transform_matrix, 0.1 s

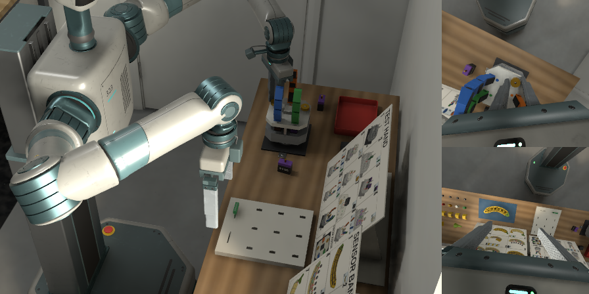R 483 -360 415, 0 0 -100, 0 100 0, 128. L 501 328 126, 0 0 -100, -54 84 0, 32. Base. Camera 702 -1270 1435, -17 71 -68, 98 22 -1
right matrix: -1.000 -0.001 -0.001 0.483 -0.001 1.000 0.000 -0.360 0.001 0.000 -1.000 0.415; gripper: 0.128
left matrix: -0.839 -0.544 0.001 0.501 -0.544 0.839 -0.001 0.328 0.000 -0.002 -1.000 0.126; gripper: 0.032
base: 0.000 0.000 0.000

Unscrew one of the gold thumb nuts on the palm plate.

right matrix: -1.000 -0.001 0.000 0.483 -0.001 1.000 0.001 -0.360 0.000 0.001 -1.000 0.415
left matrix: -0.999 0.053 -0.001 0.500 0.053 0.999 -0.002 0.328 0.001 -0.002 -1.000 0.125
